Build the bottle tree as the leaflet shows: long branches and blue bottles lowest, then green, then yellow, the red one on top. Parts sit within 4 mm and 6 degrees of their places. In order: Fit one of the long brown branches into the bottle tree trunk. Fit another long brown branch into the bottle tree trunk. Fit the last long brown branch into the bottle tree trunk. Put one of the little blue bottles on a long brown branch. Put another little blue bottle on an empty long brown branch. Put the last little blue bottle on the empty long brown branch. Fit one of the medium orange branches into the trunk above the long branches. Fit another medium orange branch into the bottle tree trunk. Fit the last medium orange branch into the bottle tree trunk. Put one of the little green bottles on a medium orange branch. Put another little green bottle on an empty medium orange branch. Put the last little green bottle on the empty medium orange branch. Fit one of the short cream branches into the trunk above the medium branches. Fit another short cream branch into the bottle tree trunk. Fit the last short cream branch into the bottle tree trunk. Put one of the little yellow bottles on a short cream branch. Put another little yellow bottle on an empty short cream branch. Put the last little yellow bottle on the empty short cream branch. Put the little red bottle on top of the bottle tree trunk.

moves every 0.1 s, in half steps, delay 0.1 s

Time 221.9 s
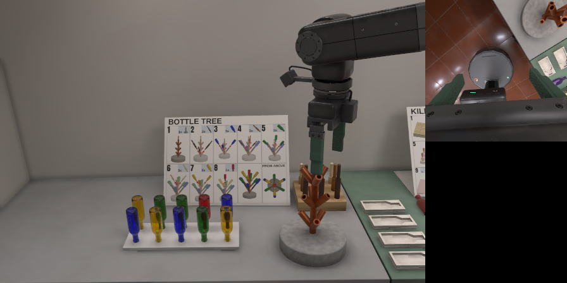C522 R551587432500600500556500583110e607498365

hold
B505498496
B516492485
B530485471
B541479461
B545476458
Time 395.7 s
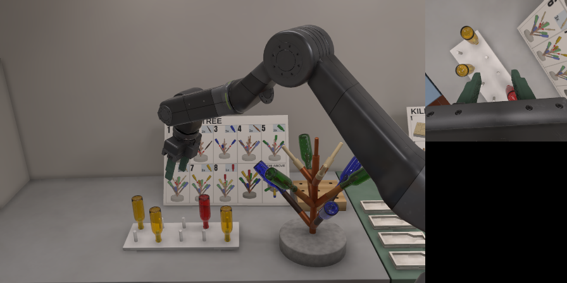C522 R467630516472593522558498582050e538536439

R403548490509496518500
R420544489505498513500
R441536490
R468522495
hold
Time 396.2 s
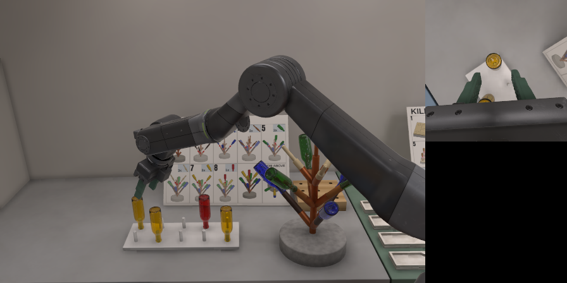C522 R443643514459587527556500583050e526550439

R502498499501500502500
hold
hold
R497512502501500502500
R490528510502500503500
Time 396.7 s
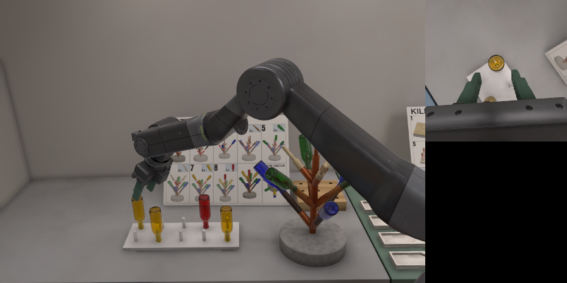C522 R443644514459587527556500583050e525551439

R481542515
R478546517
R480544513
R484538512
R489524509
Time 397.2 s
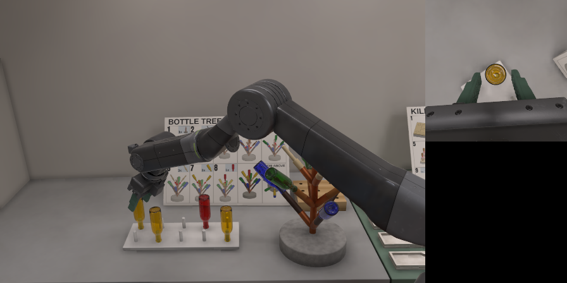C522 R437656518458586528556500583050e521561442

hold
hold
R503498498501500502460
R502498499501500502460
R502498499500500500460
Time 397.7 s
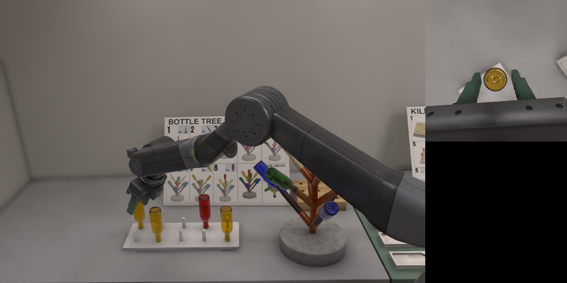C522 R436658519457586529556500583049e520565443

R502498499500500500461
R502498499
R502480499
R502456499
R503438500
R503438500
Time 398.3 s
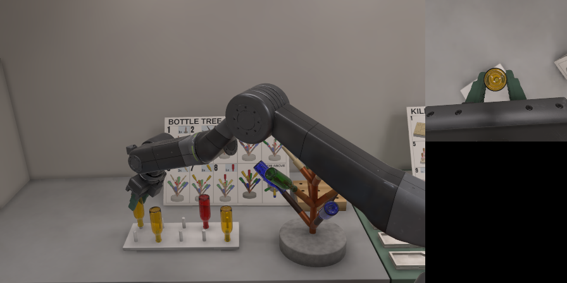C522 R436655519458586529556500583032e520563443

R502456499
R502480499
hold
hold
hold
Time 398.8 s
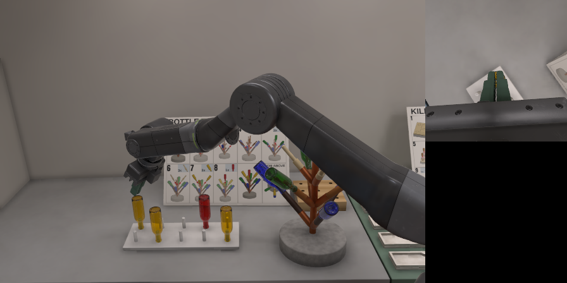C522 R436645519457586529556500583002e522559442

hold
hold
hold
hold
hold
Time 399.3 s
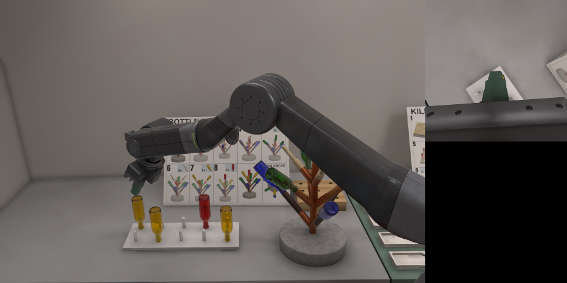C522 R436645519457586529556500583000e522559442

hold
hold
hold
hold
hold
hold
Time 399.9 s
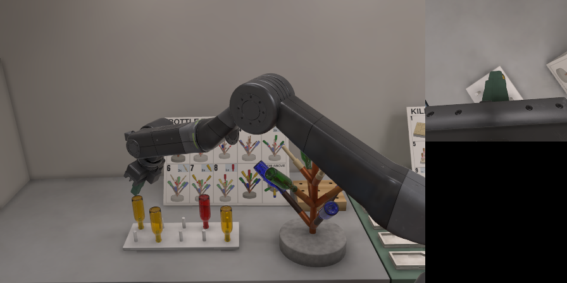C522 R436645519457586529556500583000e522559442

R502498499500500500540
R502500499500500500540
R502514499500500500540
R502530499500500500540
R502540499500500500538
R503550498499500498500
R500544500
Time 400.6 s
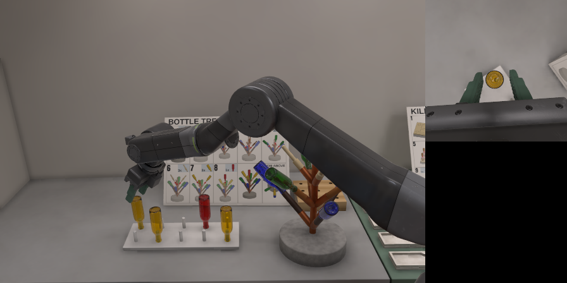C522 R436650519458586529556500583050e521561442

R503530498
R504516499
hold
hold
R502498499499500498460
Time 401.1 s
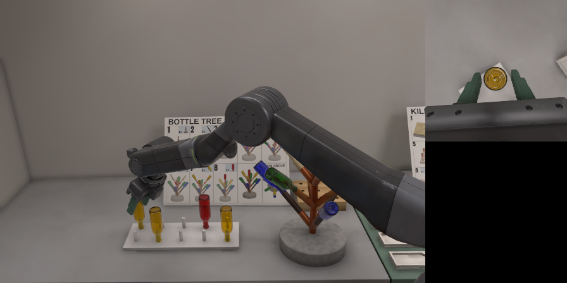C522 R436658519458586528556500583050e520565443

R502498499499500498460
R502498499500500500460
hold
R502496499500500500460
R502498499500500500490
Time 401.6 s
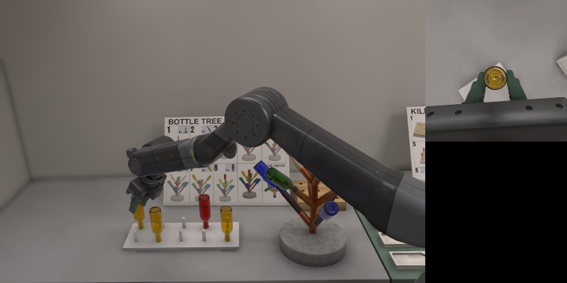C522 R436658519458586528556500583033e519566443

R502494499500500500490
R502474499500500500490
R502450499
R503438498
R502440499
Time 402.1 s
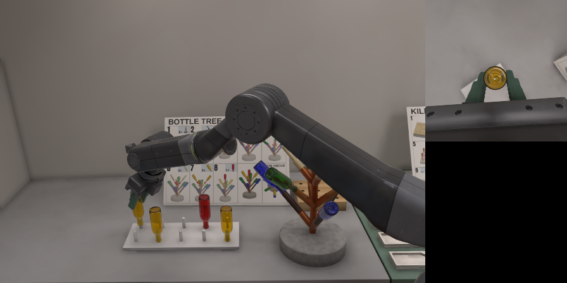C522 R436655519459587528556500583032e520563443

R503464500
R503486500
hold
hold
R519482495
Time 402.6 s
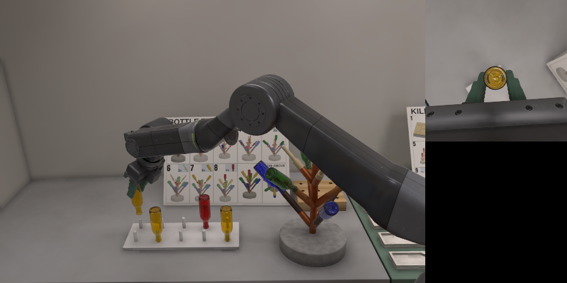C522 R436645519459587528556500583032e522559442

R539464492498502497500
R565448489494506489500
R583446486491508482500
R592444484490510477500
R596442486489510473500
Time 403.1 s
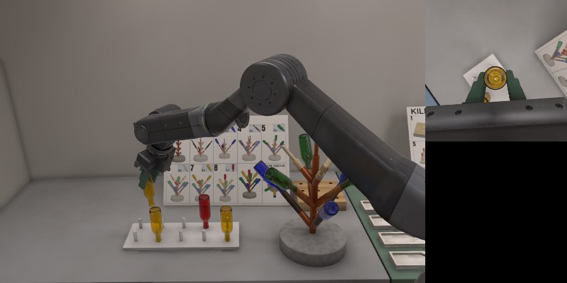C522 R446638517463589527558499582032e528547440

R595442489489510473500
R595442489489512473500
R596442486489512473500
R597442488489512473500
R597442490491512472500
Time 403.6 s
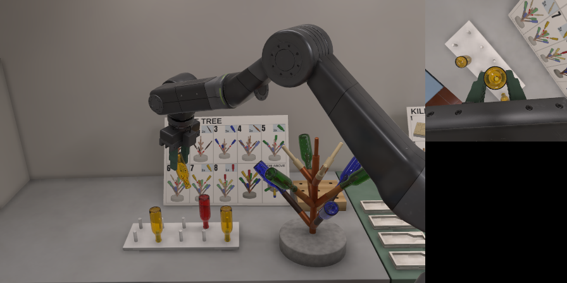C522 R473621514490598519565492575032e538534437

R597440490491512472500
R597440490491512472500
R598440492491512472500
R598440492491512472500
R595438492492512473500
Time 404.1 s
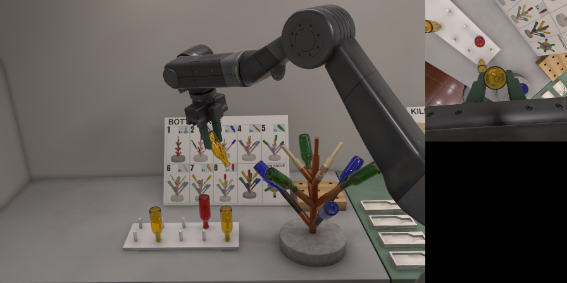C522 R499606511515598511570482569032e546527436

R595440494494510477500
R590442495495506481500
R573454496497504490500
R553470497
R529486498
